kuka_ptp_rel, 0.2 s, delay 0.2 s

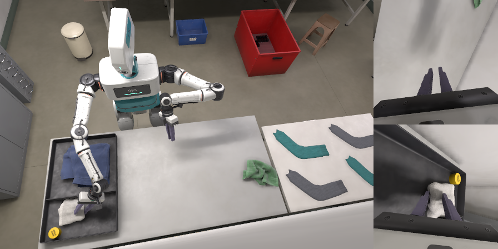R joints 85 16 -111 37 59 -74 32, 707 -390 40, 30 -63 -71, -8 -76 64, 42. L joints 102 52 -85 140 -106 95 25, 410 184 190, 53 4 -85, 75 45 49, 19. Torso joints 317. Base. Camera 936 88 1429, -43 15 -89, 20 98 7

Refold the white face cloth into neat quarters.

R: PTP_REL {A1 -0.22, A2 -0.21, A3 0.04, A4 -0.43, A5 -0.02, A6 0.17, A7 -0.10}
R: GRIP(33.1)
